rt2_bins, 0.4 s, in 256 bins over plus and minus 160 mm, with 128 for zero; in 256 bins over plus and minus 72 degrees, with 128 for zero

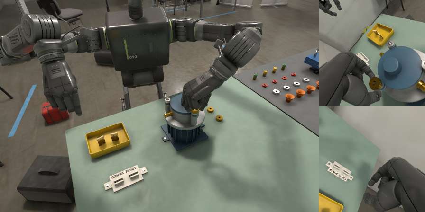R 565 -220 1048, 0 1 -100, 97 26 0, 7, tips 15 31 124, 15 63 125, 6 44 74, -10 40 66, -22 39 60. L 561 126 979, 0 1 -100, 5 100 1, 16, tips 14 -25 124, 15 -67 126, 6 -45 63, -10 -43 56, -22 -42 51. Base. Camera 1037 -51 1417, -76 10 -65, 17 98 -5

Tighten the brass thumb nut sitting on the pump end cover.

0 128 129 128 128 128 128 236 128 128 128 128 128 128 128 128 128 128 128 128 128 128 128 128 129 128 127 128 201 201 128 130 128 128 126 128 128 128 130 128 129 129 128 128 128 128 128 128
